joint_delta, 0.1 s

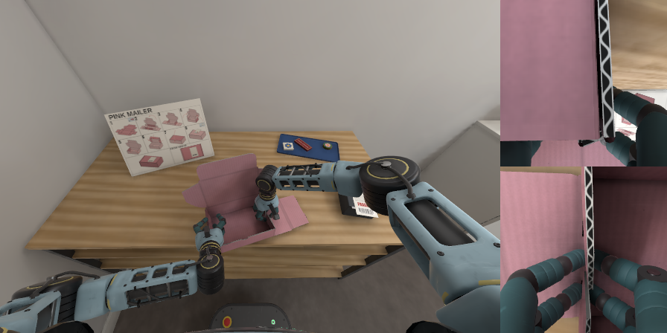R joints 77 13 -117 72 90 -61 -49, 463 -62 822, -7 -2 -100, -33 94 1, 0, tips 19 -3 128, 19 9 128, -19 6 128, -19 -7 128. L joints 19 39 -81 117 -32 -90 8, 403 148 874, 81 23 -54, -27 96 1, 14, tips 19 15 131, 19 -15 132, -19 -37 132, -19 9 127. Torso joints 788. Base. Head 0 48. Camera 132 1 1486, 67 0 -74, 0 -100 0

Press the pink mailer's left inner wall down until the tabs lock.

R500500500501500500500500t500518489i500471481m500467472r500531477 L500500500500500500500486t500490500i500507499m500493499r500486493 B500500500
